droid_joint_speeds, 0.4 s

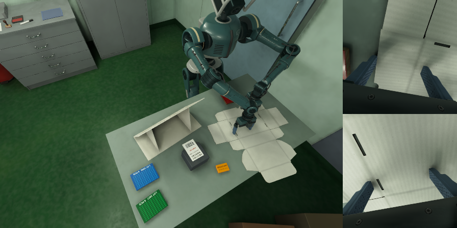R joints 91 10 -123 67 -87 55 -114, 574 -78 16, 20 -3 -98, 13 99 0, 109. L joints 85 23 -110 95 80 -67 -23, 451 73 19, 7 -1 -100, 99 -13 7, 86. Torso joints 412. Base. Camera 852 -729 988, -50 24 -83, 41 91 1

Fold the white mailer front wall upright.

[0.00, 0.00, 0.00, 0.00, 0.00, 0.00, 0.00, 0.00, 0.14, 0.09, 0.03, 0.25, -0.19, -0.02, 0.20, 0.24, 0.000, 0.000, 0.000, 0.000]
